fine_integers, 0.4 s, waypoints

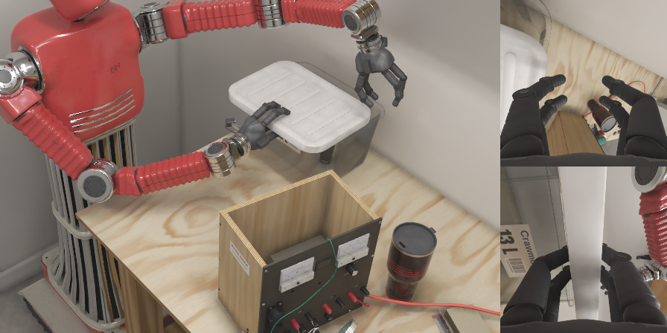R 471 346 1117, -6 99 16, 1 -16 99, 0, tips 19 -6 145, 18 6 146, -18 6 145, -18 -6 145. L 695 492 1226, 37 17 -91, 86 30 40, 54, tips 19 35 146, 18 -35 147, -18 -35 146, -18 34 147. Camera 1563 -811 2309, -54 52 -66, 67 75 4
47133,34567,111746,592,-20070,-23582,0,1851,-595,14502,1842,584,14576,-1842,610,14531,-1842,-594,14524,69469,49158,122597,16585,23608,5307,5373,1852,3483,14638,1842,-3490,14679,-1842,-3477,14646,-1842,3440,14663

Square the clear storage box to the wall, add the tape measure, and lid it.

47081,34613,109956,565,-19901,-23706,10,1851,2619,12298,1842,-4211,9482,-1842,-4002,10331,-1842,4088,10252,69460,49120,122620,16588,23605,5310,5408,1851,3479,14636,1842,-3522,14683,-1842,-3551,14639,-1842,3471,14667
